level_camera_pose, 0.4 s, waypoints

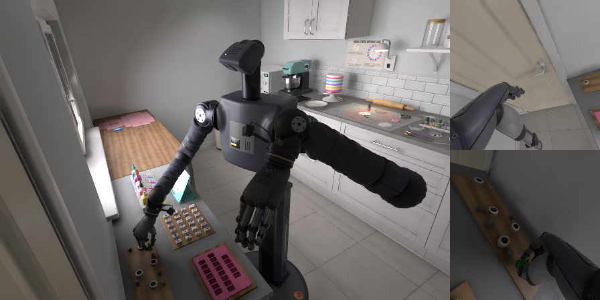R -385 819 792, 0 100 0, -61 0 -80, 5, tips 15 31 124, 16 58 126, 7 44 67, -10 40 59, -21 39 54. L 44 386 424, 0 100 0, 67 0 74, 96, tips 15 12 123, 21 -106 124, 4 -106 125, -13 -107 122, -28 -104 102. Base. Camera 860, -3 44 90, 100 7 0
R404705448500600500439500420005t500500500i500500500m500500500r500500500l500500500 L511597356500600500567500574096t500500500i500500500m500500500r500500500l500500500 B500500500

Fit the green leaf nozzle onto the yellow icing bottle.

R403702448500600500433500425000t501510497i501490496m500500496r500501498l500501499
